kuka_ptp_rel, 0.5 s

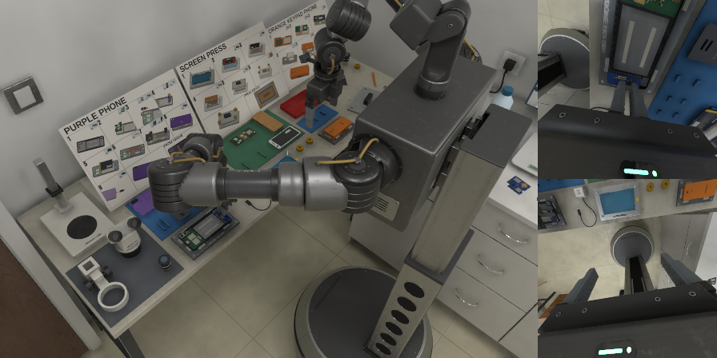R joints 124 1 -89 127 -69 28 -139, 316 -8 1153, 0 0 -100, 0 -100 0, 110. L joints 87 40 -113 106 -62 -7 59, 469 267 862, -1 -8 -100, 100 -9 -1, 9. Torso joints 789. Base. Camera -163 841 1967, 41 -52 -75, -78 -62 0

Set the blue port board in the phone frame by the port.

R: PTP_REL {A1 0.04, A2 -0.02, A3 0.07, A4 0.09, A5 0.02, A6 0.00, A7 0.14}
L: PTP_REL {A1 -1.05, A2 -0.02, A3 -0.09, A4 -0.17, A5 0.94, A6 -1.41, A7 -0.43}
L: GRIP(24.2)
